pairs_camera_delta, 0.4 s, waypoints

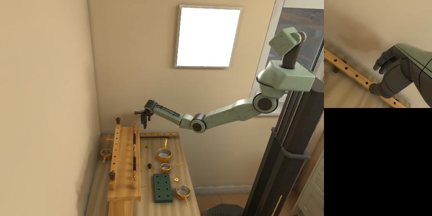R -132 123 1774, -8 86 51, -17 -51 84, 39, tips 19 27 149, 31 85 150, 8 85 150, -13 49 80. Base. Camera 1147, 5 -86 -51

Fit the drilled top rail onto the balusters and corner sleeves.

position x=+28 y=+55 z=+56 rotation rx=+2.4 ry=+4.9 rz=+1.7 grip=+1 thumb thumb_x=+0 thumb_y=+0 thumb_z=+0 index index_x=+0 index_y=+0 index_z=+0 middle middle_x=+0 middle_y=+1 middle_z=+0 ring ring_x=+0 ring_y=+0 ring_z=+0 | base forward=+0 left=+0 turn_left=+0.0
